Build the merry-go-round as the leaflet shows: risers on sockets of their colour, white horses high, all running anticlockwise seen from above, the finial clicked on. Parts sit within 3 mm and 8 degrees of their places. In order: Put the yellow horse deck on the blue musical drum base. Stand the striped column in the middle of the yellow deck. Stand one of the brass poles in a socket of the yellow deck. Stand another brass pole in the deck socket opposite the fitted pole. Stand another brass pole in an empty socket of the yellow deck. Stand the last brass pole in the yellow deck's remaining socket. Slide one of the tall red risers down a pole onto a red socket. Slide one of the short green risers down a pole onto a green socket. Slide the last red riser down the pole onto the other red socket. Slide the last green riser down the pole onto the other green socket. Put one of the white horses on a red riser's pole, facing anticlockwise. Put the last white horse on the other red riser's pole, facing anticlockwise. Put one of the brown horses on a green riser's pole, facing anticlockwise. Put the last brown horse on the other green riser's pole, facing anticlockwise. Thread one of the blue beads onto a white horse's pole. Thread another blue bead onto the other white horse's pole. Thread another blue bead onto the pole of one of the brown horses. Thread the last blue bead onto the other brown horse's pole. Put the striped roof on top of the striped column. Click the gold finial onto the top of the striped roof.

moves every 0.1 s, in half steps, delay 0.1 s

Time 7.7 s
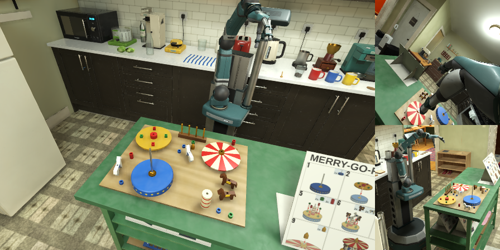C537 R580548465507588452504452412096t515488623i521606624m504606625e566577580

hold
B504500499
B514500497
B528500494
B542500492
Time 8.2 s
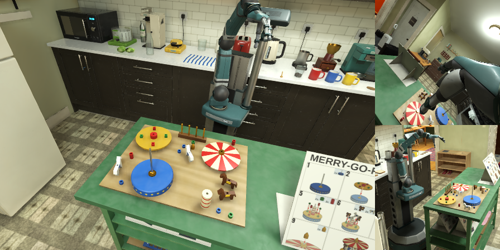C537 R578548463506588452503452412096t515488623i521606624m504606625e565577578

B553499489
B561499487
B564499487
B565499489
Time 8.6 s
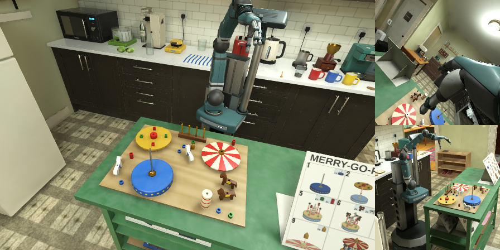C537 R559548441505588452500452412096t515488623i521606624m504606625e551577556

B561499488
B554500490
B544500492
B532500493
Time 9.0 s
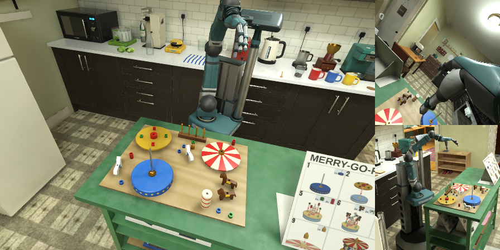C537 R545549424504588452498452412096t515488623i521606624m504606625e540577541

B517500495
hold
hold
hold
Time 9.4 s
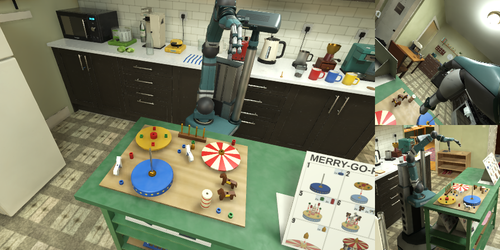C537 R540548419503588452497452412096t515488623i521606624m504606625e535577534

hold
hold
hold
R500494500
R500480500e500482500
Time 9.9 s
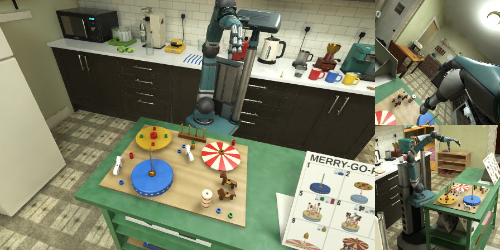C537 R540548419503588452497452412096t515488623i521606624m504606625e535577534

R500464500e500464500
R500452500e501452498
R500450500e501454496
R500452500e499456497
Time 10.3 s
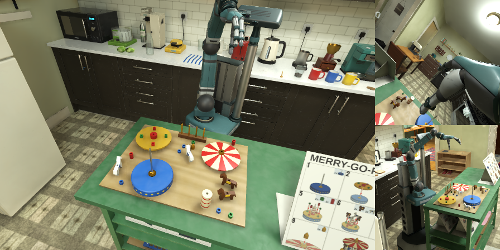C537 R540541419503588452497452412096t515488623i521606624m504606625e535569533

R500466500e500458507
R500484500e500474510
hold
hold
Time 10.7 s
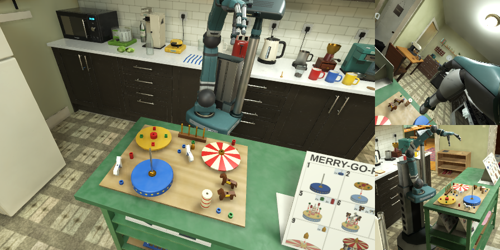C537 R540535419503588452497452412096t515488623i521606624m504606625e535563534

hold
hold
R474520485505512493500t500505501i500495501m500494500
R448544469510522485500t500512501i500488501m500488500
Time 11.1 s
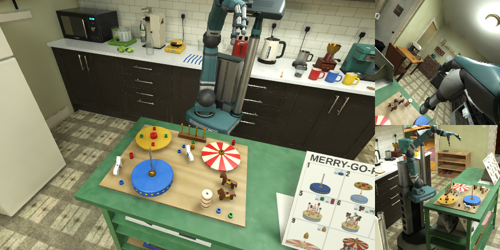C537 R540535419503588452497452412096t515488623i521606624m504606625e535564534

R435560460514528480500i500486501m500488500
R431564462514530480500t500513500i500489500m500488500
R427568469512532479500t500512500i500489500m500488500
R424574477512532479500t500513500i500489500m500488500
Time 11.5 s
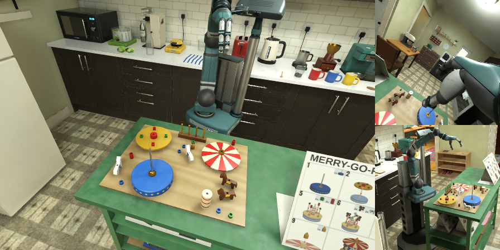C537 R529546412506591459476461411076t515501624i521591626m504593625e537563531

R421580487512532479500t500502500i500499500m500497500
R419582495511532481500t500510500i500496500m500498500
R418584507508532481500t500503500i500496500m500495500
R418586514507532483500t500504500i500496500m500495500
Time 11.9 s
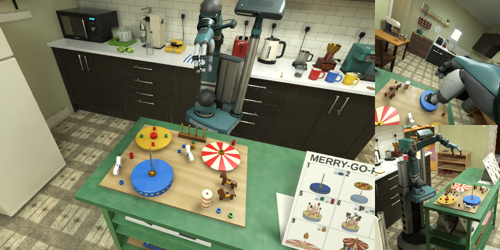C537 R515561409512593464451474417059t515511624i521584626m504584625e539563530

R419586522506532485500t500501500m500499500
R421586526505532486500t501514498i500491499m500496499
R422586532505530486500t500499500i500499500m500499500
R423586534506530487500t500498500
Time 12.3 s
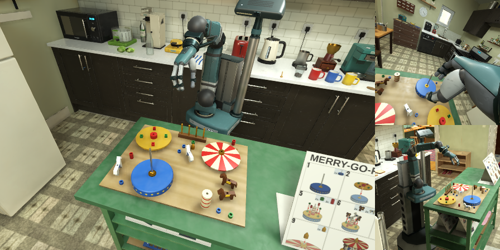C537 R500579412515592465431484429047t515517624i521578626m504580625e542563532

R423586534505530486500
R423586534503530488500i500501500
R425588536502530489500
R427592535502528489500
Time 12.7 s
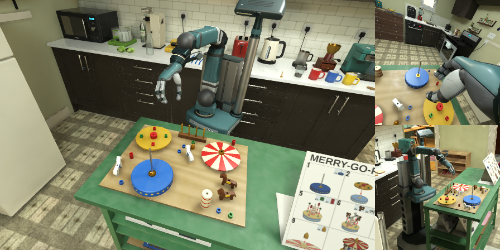C537 R486597419516592464417493445048t515516624i521578626m504579625e544564531

R435596531503524492500
R443600526502520494500
R453604523501514498500
R459606521500512500500
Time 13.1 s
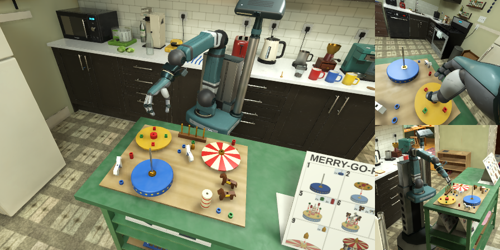C537 R473616424516591463408500460048t515516624i521578626m504579625e544563528

R464604517500508500500
R471592514500506500500
R482558509
R493522507500502500500
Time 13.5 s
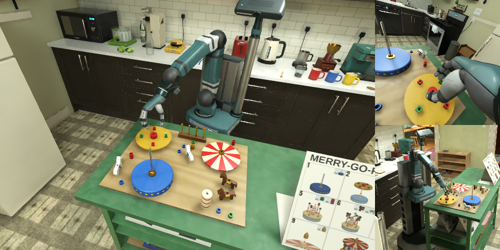C537 R466637427514591462406500466048t515516624i521578626m504579625e540562523

R498500503
hold
hold
hold
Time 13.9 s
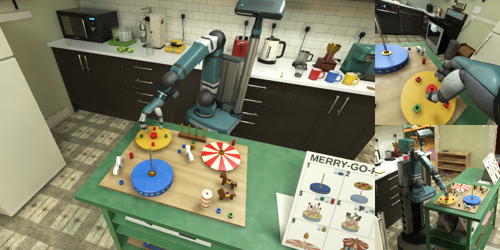C537 R466640428514591462406500467048t515516624i521578626m504579625e540562522

R499520497
R499540497
R499546497
R500534500
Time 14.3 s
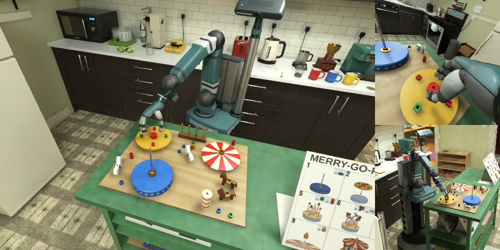C537 R465646427514591462406500467048t515516624i521578626m504579625e538562520

R502518501
R500508500
hold
hold
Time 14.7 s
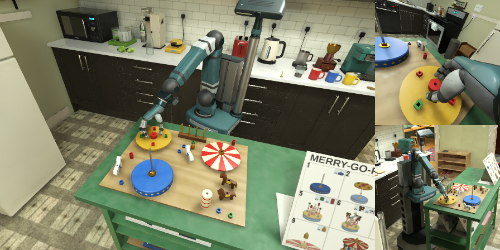C537 R465648427514591462406500467048t515516624i521578626m504579625e537562519

Rt500505500i500495500m500495500
hold
Ri500494500m500495500
Rt500504500i500494500m500495500
Rt500504500i500494500m500495500
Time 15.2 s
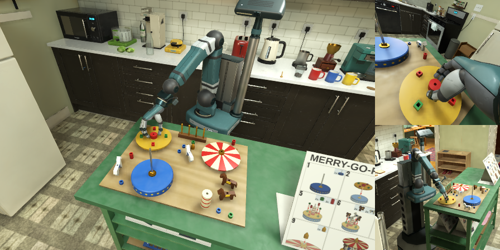C537 R465648427514591462406500467039t515520624i521573626m504574625e537562519

Ri500494500m500495500
Rt500504500i500494500m500495500
Rt500504500i500499500m500495500
Rt499500500i500498500m500499500
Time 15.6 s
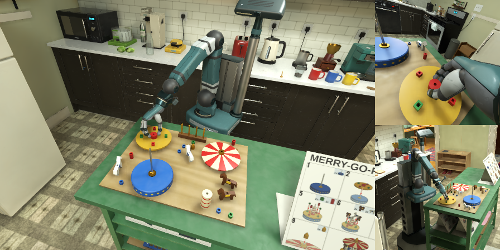C537 R465648427514591462406500467029t515523625i521567626m504568626e537562519

Rt501512497i500490497m500496498
Rt502524493i499482494m500493497
Rt502524493m500492497
Rt502524492i499483494m500492497
Rt502525492
Rm501491497
Rt503525492i499482494
Rt503526492
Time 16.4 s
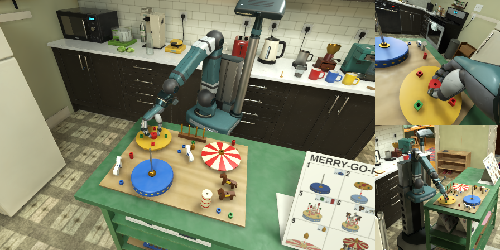C537 R465648427514591462406500467026t515525624i522565625m504567625e537562519

R500494500t503527491i498481493
R499472497500498500500t503528491
R501446491t503529490i498481493m500490497
R505424472500494500500i499480493
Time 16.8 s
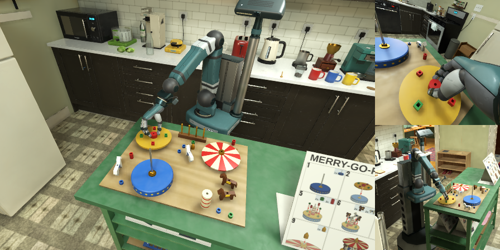C537 R465646427514591462406500466026t515525624i521565625m504566625e537562519

R504412452500490500500t503531489i499479492m501489496
R505412433500488500500t504533488i498478492
R508416425500488500500
R509422419498488499500
